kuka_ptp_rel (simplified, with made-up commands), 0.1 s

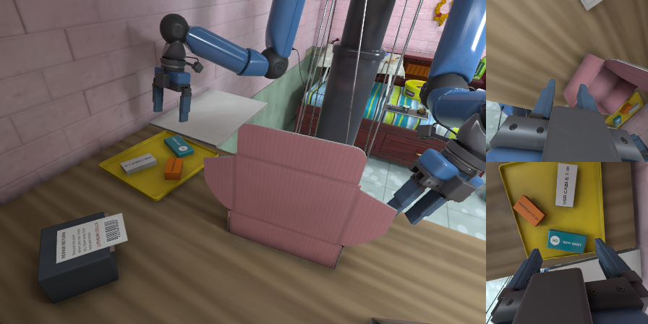R joints 47 1 115 7 -106 -32, 362 -478 933, 20 -4 -98, -22 -98 0, 94. L joints 1 11 100 21 -101 26, 528 141 930, 15 -36 -92, 33 -86 39, 40. Torso joints 743. Base. Camera 992 -30 1300, -77 -26 -58, -35 93 5

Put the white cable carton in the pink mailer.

R: PTP_REL {A1 -1.58, A2 2.75, A3 -4.74, A4 -1.30, A5 1.14, A6 3.52}
R: GRIP(64.8)
L: PTP_REL {A1 0.06, A2 -0.09, A3 0.17, A4 0.04, A5 -0.05, A6 -0.03}
